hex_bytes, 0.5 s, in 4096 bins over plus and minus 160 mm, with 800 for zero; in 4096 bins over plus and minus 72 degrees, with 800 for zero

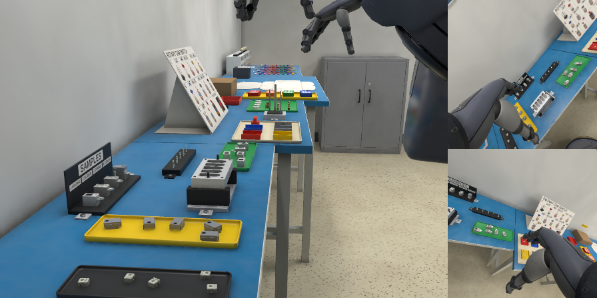R 260 50 1172, -9 99 -8, -88 -4 48, 96, tips 15 -12 123, 21 106 124, 4 106 125, -13 107 122, -28 104 102. L 96 -27 844, 0 100 0, 89 0 -45, 96, tips 15 12 123, 21 -106 124, 4 -106 125, -13 -107 122, -28 -104 102. Base. Camera 331, 0 26 97, 100 1 0

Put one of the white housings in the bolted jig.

82DADFBF07F58EF7DB000800800800800800800800800800800800800800800800800800800800800800000800800800800800800800800800800800800800800800800800800
